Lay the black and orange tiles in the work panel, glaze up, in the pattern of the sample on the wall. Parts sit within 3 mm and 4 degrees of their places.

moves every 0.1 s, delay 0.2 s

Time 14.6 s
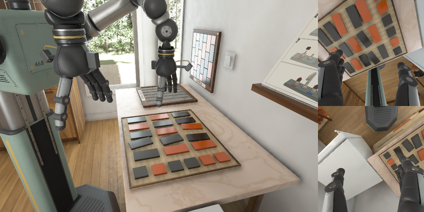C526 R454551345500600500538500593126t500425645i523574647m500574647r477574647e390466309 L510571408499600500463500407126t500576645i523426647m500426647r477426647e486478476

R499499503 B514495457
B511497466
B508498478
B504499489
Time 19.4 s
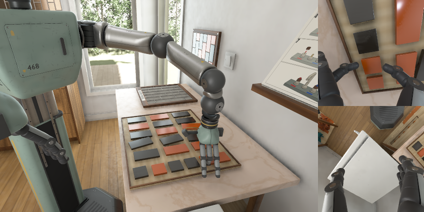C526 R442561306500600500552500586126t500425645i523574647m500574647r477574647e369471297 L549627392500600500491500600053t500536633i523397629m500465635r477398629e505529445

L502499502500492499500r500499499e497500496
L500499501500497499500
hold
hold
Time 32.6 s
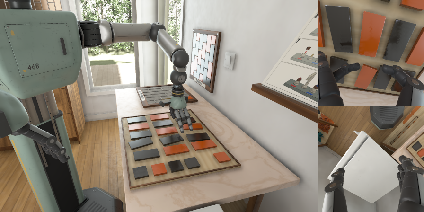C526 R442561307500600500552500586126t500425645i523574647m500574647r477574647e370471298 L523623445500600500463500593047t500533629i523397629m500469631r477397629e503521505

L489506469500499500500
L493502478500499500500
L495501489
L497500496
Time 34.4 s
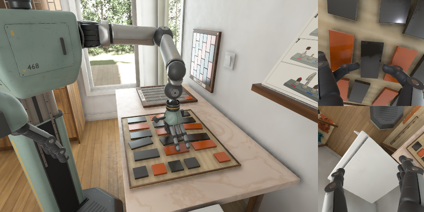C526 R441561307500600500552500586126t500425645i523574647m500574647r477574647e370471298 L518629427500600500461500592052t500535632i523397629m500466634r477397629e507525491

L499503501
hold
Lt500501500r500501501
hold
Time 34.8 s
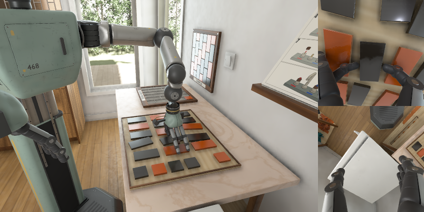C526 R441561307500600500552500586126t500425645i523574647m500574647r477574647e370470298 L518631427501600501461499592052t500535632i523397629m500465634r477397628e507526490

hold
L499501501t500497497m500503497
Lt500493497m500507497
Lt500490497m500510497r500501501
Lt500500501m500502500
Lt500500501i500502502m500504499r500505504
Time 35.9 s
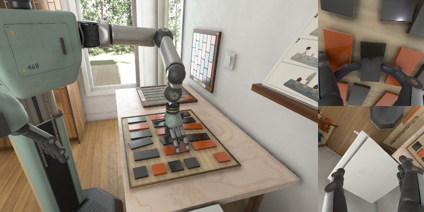C526 R441561307500600500552500586126t500425645i523574647m500574647r477574647e370471298 L518631427501600500461500592044t500532630i523400631m500470632r477398630e507526490

L499497502i500503503m500504498
L499491502t500495499m500505499r500506505
L499483503t500494499i500503502m500506499r500506505
L500475504m500507498r500506504
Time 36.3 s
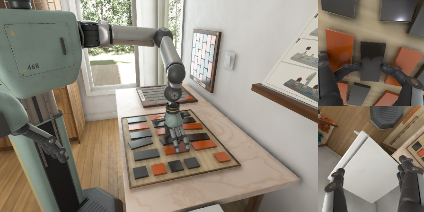C526 R441561307500600500552500586126t500425645i523574647m500574647r477574647e370471298 L518630427501600500461500592043t500531629i523402633m500471630r477401632e507525491

L501473513500501500500t500494498i500502502m500509497r500505503
L503477526i500505503m500511497r500504503
L505485538500501500500t500493497i500505504m500511496r500504503e489490533
L507493547500502500500i500504503m500512495r500504503e485495539
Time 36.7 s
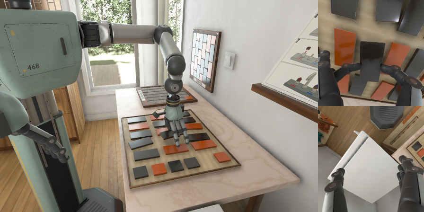C526 R441561307500600500552500586126t500425645i523574647m500574647r477574647e369471298 L518621431501600500462500593042t500530629i523405635m500470631r477408637e505521498

L508499550499502500500t500492497i500504503m500513495r500504503e480498540
L508500553500502500500i500502501m500514495r500503502
L507499551500502500500
L507500551500502500500t500491496i500501501m500516494
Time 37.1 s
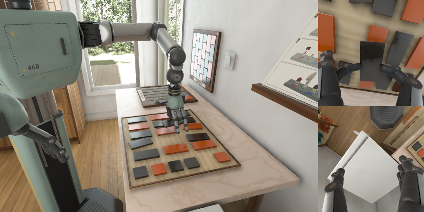C526 R442561307500600500552500586126t500425645i523574647m500574647r477574647e369471298 L522619451501600499464501593042t500530629i523410639m500470631r477412640e497519517

L508500551500502500500t500490496i500504502m500516493r500502501
L508499550500502500500
L507499551500502500500t500489495i500502501m500518492r500503502
L507499551500502499500i500504502r500504502
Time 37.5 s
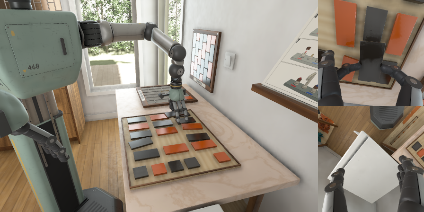C526 R442561307500600500552500586126t500425645i523574647m500574647r477574647e370471298 L525619473500600499467501595042t500530630i523413641m500471631r477414641e486520531

L507499551500502499500
L507499550500502500500
L507499550500502500500i500504502r500502501
L508499551
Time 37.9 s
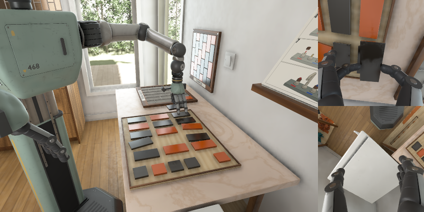C526 R442561307500600500552500586126t500425645i523574647m500574647r477574647e370471298 L528619495501600498470502595042t500530630i523417643m500471631r477418644e475521541

L508499551500502500500i500503501r500503501
L507501551500502500500
L506503548500502499500
L506504546500502499500i500501501r500501500
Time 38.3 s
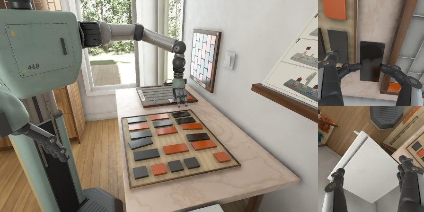C526 R442561307500600500552500586126t500425645i523574647m500574647r477574647e370471298 L532619518500600497473503596042t500530630i523421645m500471631r477420645e468522545

L506504541
L505505533500501500500
L502504520
L500503510
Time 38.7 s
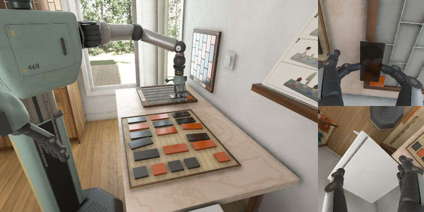C526 R442561307500600500552500586126t500425645i523574647m500574647r477574647e370471298 L535622537501600497475503597042t500530630i523421645m500471631r477422645e468522546

L500501504i500499499
hold
hold
Li500501500
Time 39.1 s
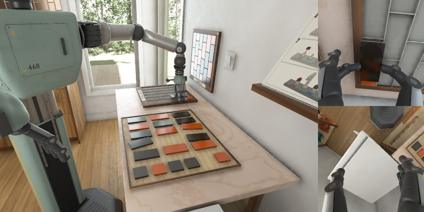C526 R442561307500600500552500586126t500425645i523574647m500574647r477574647e370471298 L536623541501600497476503597042t500530630i523422645m500471631r477422645e468522545

hold
hold
hold
L497498498
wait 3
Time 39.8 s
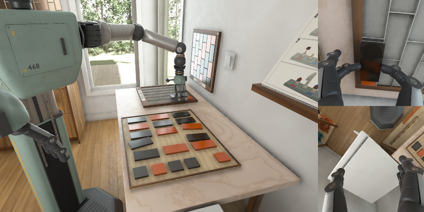C526 R442561307500600500552500586126t500425645i523574647m500574647r477574647e370471298 L536623541501600497476503597042t500530630i523423645m500471631r477422645e468522545

Li500490495r500490495
hold
Li500491495r500491495
Li500491494r500491494
Li500491494r500491494
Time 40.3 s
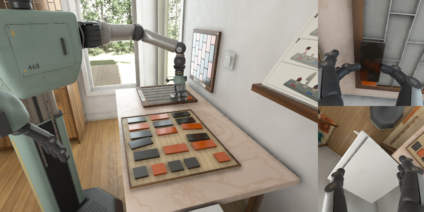C526 R442561307500600500552500586126t500425645i523574647m500574647r477574647e370471298 L536623541501600497476503597042t500530630i523415641m500471631r477414641e468522545

Li500491494r500491494
Li500491494r500491494
Li500492494r500493494
hold
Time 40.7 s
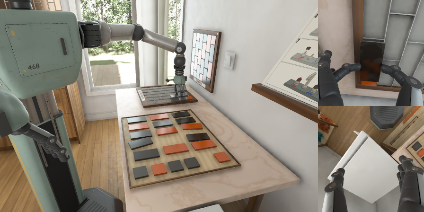C526 R442561307500600500552500586126t500425645i523574647m500574647r477574647e370471298 L536623541501600497476503597042t500530630i523405635m500471631r477405635e468522545

hold
hold
hold
L499498500
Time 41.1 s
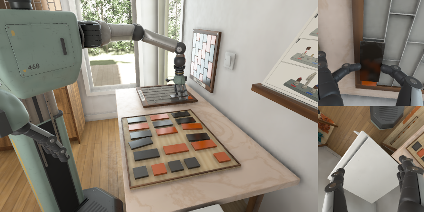C526 R442561307500600500552500586126t500425645i523574647m500574647r477574647e370471298 L536623541501600497476503597042t500530630i523398630m500471631r477399630e468522545

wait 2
L499504500
L499510500
L498511500500500501500
L498509500
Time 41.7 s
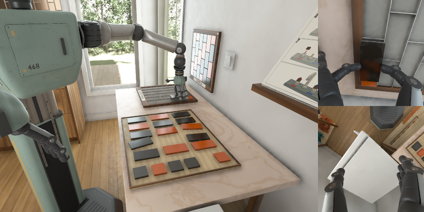C526 R442561307500600500552500586126t500425645i523574647m500574647r477574647e370471298 L536625541501600497476503597042t500530630i523398630m500471631r477399629e469522545

L498506500
L499504500
L498503500
L499501499
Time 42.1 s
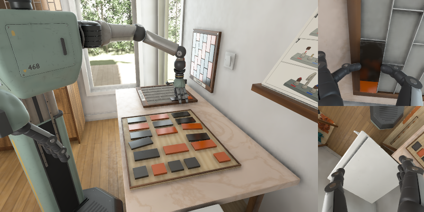C526 R442561307500600500552500586126t500425645i523574647m500574647r477574647e370471298 L536629541500600497476503597042t500530629i523398630m500471631r477399629e471523544

L499500499
hold
hold
Lt500492497i500498499m500514495
Lt500497499i500499500m500505499
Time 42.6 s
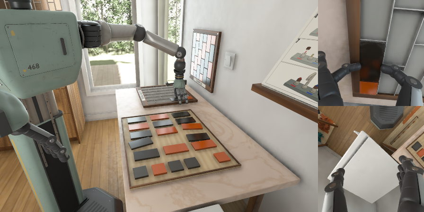C526 R442561307500600500552500586126t500425645i523574647m500574647r477574647e370471298 L536629541500600497476503597043t500531629i523398630m500470631r477399629e471523544

L499499500t500501500m500499500
hold
Lt500502500i500501500
Lt500502500m500498500
Lt500503500m500498500
Lt500503500
L499498500
L499492500t500503500
L499485499t500501500
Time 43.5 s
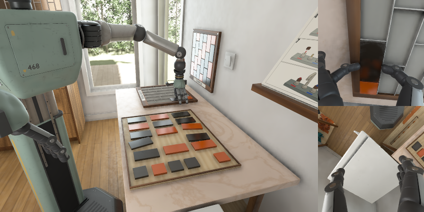C526 R442561307500600500552500586126t500425645i523574647m500574647r477574647e370471298 L536630541500600497476503597047t500533629i523399630m500468631r477399629e471523544

L499479493500501501500r500499500
L500477484t500499500
L502482470500502500500m500501499r500499500
L503490458501503500500
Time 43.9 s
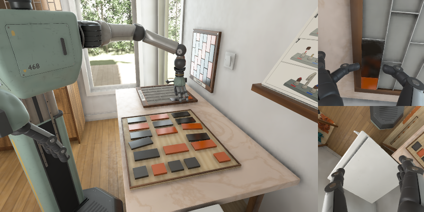C526 R442561307500600500552500586126t500425645i523574647m500574647r477574647e370471298 L536623539499600497477503597049t500534629i523399630m500468631r477398629e470522544

L505495450501504500500t500499500i500500501
L505498449500504500500
L505499448500503500500i500499500
L504499448500503500500
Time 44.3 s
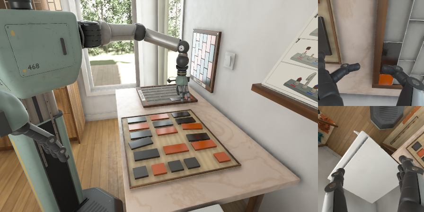C526 R442561307500600500552500586126t500425645i523574647m500574647r477574647e370471298 L538620521499600498481502598047t500534629i523398629m500469630r477397629e475522541

L504498447500503500500
L504498448500504499500
L504500448501504499500e526498475
L504503449501503500500
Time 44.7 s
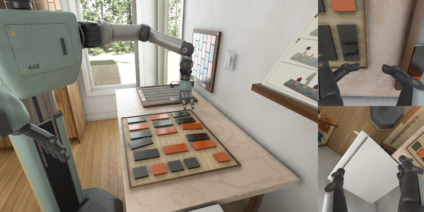C526 R442561307500600500552500586126t500425645i523574647m500574647r477574647e370471298 L541620499499600498486502599046t500533629i523398630m500469630r477397629e484523533

L505506448500503500500
L504509447500504500500
L503510450500504500500
L503509454500503500500
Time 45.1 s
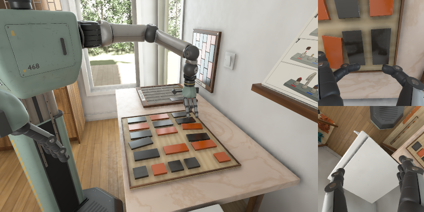C526 R442561307500600500552500586126t500425645i523574647m500574647r477574647e370471298 L543622476499600499491501600046t500533629i523398630m500469630r477397629e495523520

L502507463500502500500
L502504471500502499500
L501502483
L500500493
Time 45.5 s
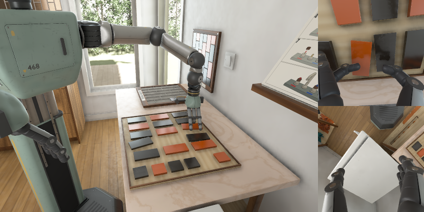C526 R442561307500600500552500586126t500425645i523574647m500574647r477574647e369471298 L545626458499600500495500600046t500533629i523398630m500469630r477397629e502526507

hold
hold
hold
L499499500
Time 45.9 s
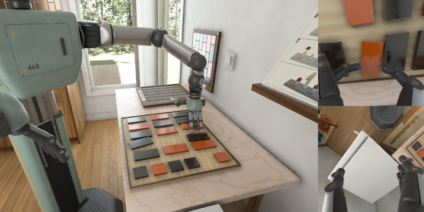C526 R442561307500600500552500586126t500425645i523574647m500574647r477574647e369471298 L546626455500600500496500600046t500533629i523398630m500469630r477397629e502526506

Lt500502502m500497502
L499499497498500500500t500506507m500494507
L499499495497500500500t500506507m500493508
L500500495497500500500t500504506
L500501495498500499500m500498503
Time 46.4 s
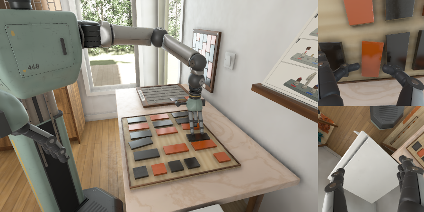C526 R442561307500600500552500586126t500425645i523574647m500574647r477574647e369471298 L546626454500600498496502600054t500536633i523398630m500465634r477397629e502526506

L499502496498500499500
hold
L499500500
L499500500t500501500
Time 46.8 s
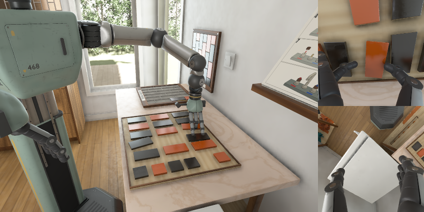C526 R442561307500600500552500586126t500425645i523574647m500574647r477574647e369471298 L546627452500600495496505600060t500539638i523398630m500461639r477397629e502527506

Lt500501500
hold
hold
hold
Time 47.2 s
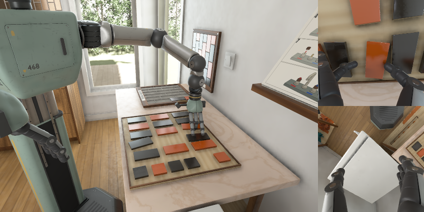C526 R442561307500600500552500586126t500425645i523574647m500574647r477574647e369471298 L546628452500600495496505600061t500540638i523398630m500461639r477397629e502527506

L499500500
L499501500
L499502500
L499502499
L499501497
L499500495
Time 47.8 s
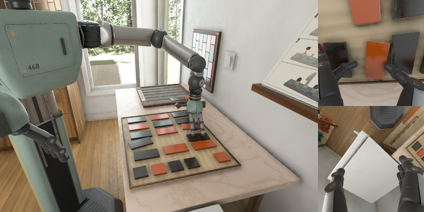C526 R442561307500600500552500586126t500425645i523574647m500574647r477574647e369471298 L546628452500600495496505600061t500540637i523398630m500461639r477397629e502527506

L499500494
L499501495t500499500
hold
hold
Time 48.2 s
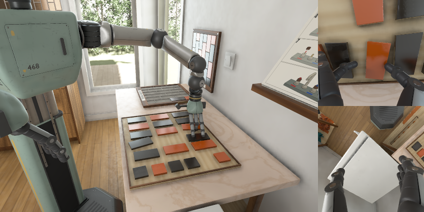C526 R442561307500600500552500586126t500425645i523574647m500574647r477574647e370471298 L546628450500600495496505600062t500541637i523398630m500461639r477397629e503527504

Lt500498500
hold
L499498500t500495496m500504496
L499497499t500495500m500506499
L499497502500499500500t500491499i500503502m500512498r500503503
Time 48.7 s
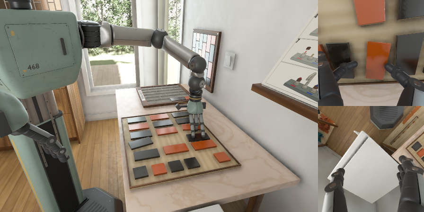C526 R442561307500600500552500586126t500425645i523574647m500574647r477574647e370471298 L546628450500600495496505600060t500540637i523398630m500462638r477397629e503527504

L498497508502499501500t500488498i500506505m500517496r500506505
L498497510503500501500t500488497i500508507m500517495r500508506
L499498507503500500500t500492497i500506505m500511496r500507505
L499499504t500508499i500492493m500487500r500495495
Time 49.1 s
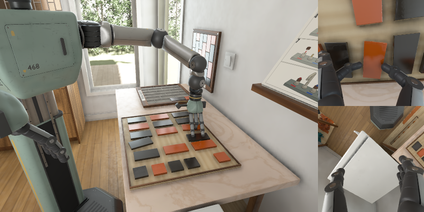C526 R442561307500600500552500586126t500425645i523574647m500574647r477574647e369471298 L546628452499600498495502600032t500529634i523405636m500478634r477403634e503527505

Lt500505496i500495495m500489498r500492494
Lt500508498m500486499
Lt500506501i500496497m500492501
Li500497497
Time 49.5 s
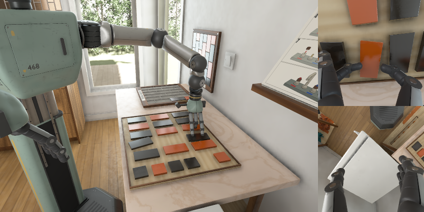C526 R442561307500600500552500586126t500425645i523574647m500574647r477574647e369471298 L546628453500600499495501600043t500531630i523404635m500471632r477398629e503527505

hold
Lt500501501i500496497
L499503499
L499507499501500499500i500496497
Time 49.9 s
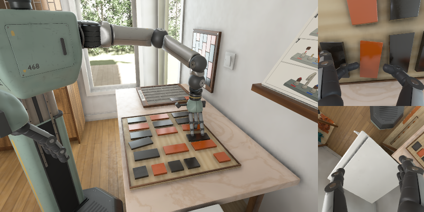C526 R442561307500600500552500586126t500425645i523574647m500574647r477574647e369471298 L546628453500600499495501600053t500536632i523404635m500465634r477397629e503527505

L499507499i500496497
L498505499i500496496
L498504499
Li500497497
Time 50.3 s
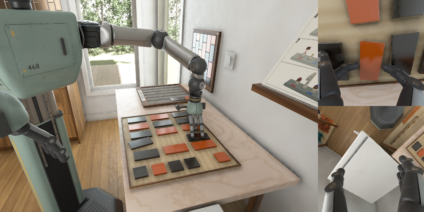C526 R442561307500600500552500586126t500425645i523574647m500574647r477574647e369471298 L546630453500600500495500600053t500536633i523400632m500465634r477397629e503528503

L499501500501501500500i500497497
hold
L499501500501500500500i500497497
Li500497496
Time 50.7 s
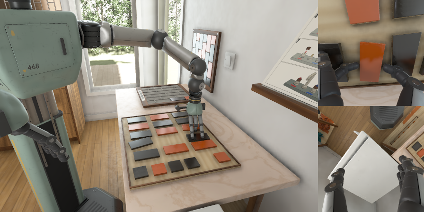C526 R442561307500600500552500586126t500425645i523574647m500574647r477574647e370471298 L546631453500600500496500600053t500536632i523399631m500465634r477397629e503528503

Lt500499498i500497497m500502498
Lt500495496i500498498m500505496
Lt500492497m500508497
Lt500497500m500502500
Lt500500501i500499499m500503500r500501501
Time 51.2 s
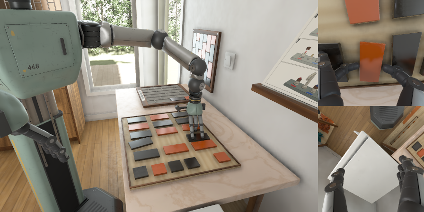C526 R441561307500600500552500586126t500425645i523574647m500574647r477574647e370471298 L546631453500600499496501600047t500533630i523399631m500468632r477397629e503528503

Li500501501m500503499r500503503
Lt500499500i500502502r500504503
Lt500497497m500505497r500504503
Li500503502m500504498
Lt500497498r500506505
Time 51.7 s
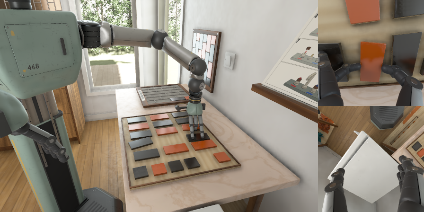C526 R441561307500600500552500586126t500425645i523574647m500574647r477574647e370471298 L546631452500600499496501600043t500532630i523400631m500471631r477399631e503528503

L498500500t500494498m500507498
L498494501i500506505r500506505
L498487502t500493498i500506505m500509497r500506505
L498478502i500506505m500510497r500506504
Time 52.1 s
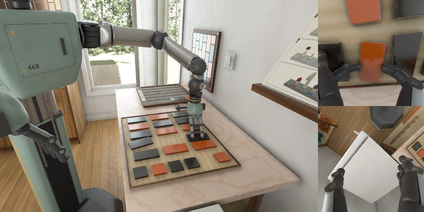C526 R442561307500600500552500586126t500425645i523574647m500574647r477574647e370471298 L546631452500600499496501600043t500531629i523401632m500471631r477401632e503528504

L496473505t500493498i500505504m500511496r500504503
L492474516500499500500
L487480529500498500500t500492497m500513495r500505503
L482489539500497500500
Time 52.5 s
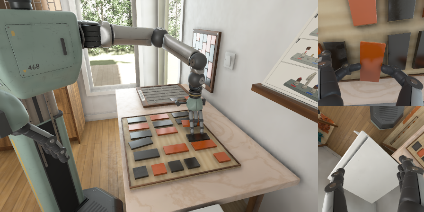C526 R442561307500600500552500586126t500425645i523574647m500574647r477574647e369471298 L545622454500600500495500600042t500531629i523407637m500471631r477407637e501524509

L480496544500497500500t500491497m500515494
L479499546500497500500t500490497r500505503
L479499546500496500500t500490496m500516493r500506503
L479498545500496500500
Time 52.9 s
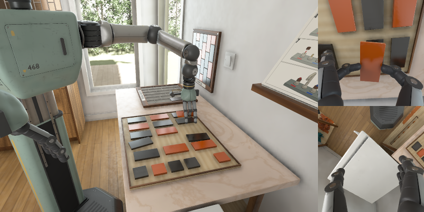C526 R442561307500600500552500586126t500425645i523574647m500574647r477574647e369471298 L538618471500600500491500600042t500531629i523409638m500471631r477412640e491523525

L478498545500497500500t500489496i500502501m500518493r500505503
L478499546500497500500r500504502
L478499546500497500500i500503502r500504502
L479498546500497500500i500504503
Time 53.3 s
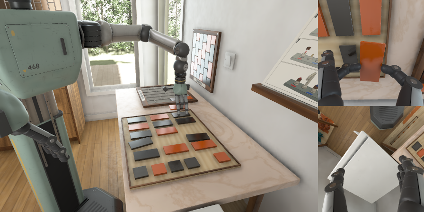C526 R442561307500600500552500586126t500425645i523574647m500574647r477574647e370471298 L529618490501600500486501599042t500531629i523410639m500471631r477418643e477522539

L479498545500497500500
Re502500500 L478500545500496500500i500502501e464500520
L479501543499497500500t500488495i500498499
L480503542499497500500
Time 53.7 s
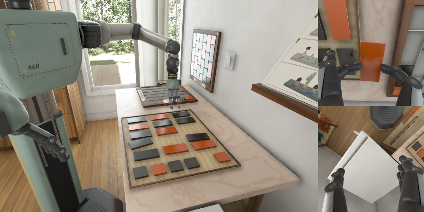C526 R442561307500600500552500586126t500425645i523574647m500574647r477574647e370471298 L520618511501600499481501598042t500531630i523413642m500471631r477421645e461521549

L480504541500497500500
L484505533501497500500
L488505524
L493504514500499500500
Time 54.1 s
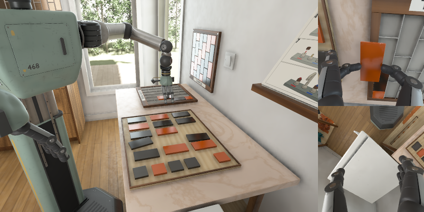C526 R442561307500600500552500586126t500425645i523574647m500574647r477574647e370471298 L511620528501600498477502597042t500531630i523413641m500471631r477421645e448520554

L496502507
hold
hold
hold
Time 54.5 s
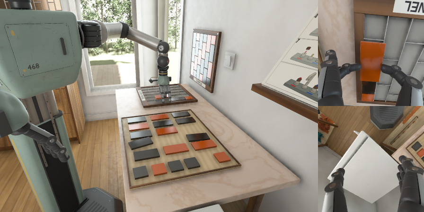C526 R442561307500600500552500586126t500425645i523574647m500574647r477574647e370471298 L509622534501600498475502597042t500531630i523412641m500471631r477421645e446519555

Li500496498r500490495
hold
Lr500491495
Li500495496r500491494
Li500493495r500491494
